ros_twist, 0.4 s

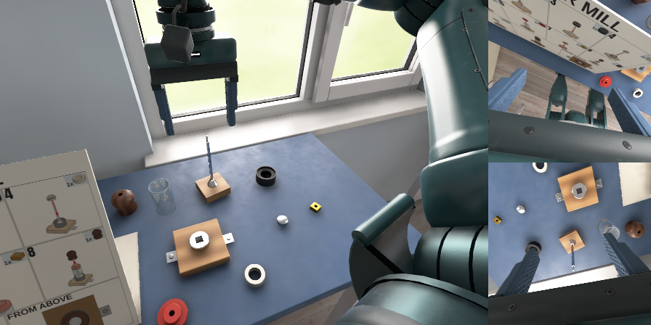R 411 -181 277, 0 0 -100, 32 95 0, 86. L 392 141 307, 0 0 -100, 0 -100 0, 110. Base. Head -35 40. Camera 100 -49 468, 63 -44 -64, -57 -82 0

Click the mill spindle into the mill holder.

right_twist: {linear: {x: 0.087, y: -0.054, z: -0.064}, angular: {x: -0.01, y: 0.00, z: -1.28}}
right_gripper: {position: 0.034}
left_twist: {linear: {x: 0.000, y: 0.000, z: 0.000}, angular: {x: 0.00, y: 0.00, z: 0.00}}
left_gripper: {position: 0.110}
cmd_vel: {linear: {x: 0.000, y: 0.000}, angular: {z: 0.000}}
head: {pan: 0.00, tilt: 0.00}
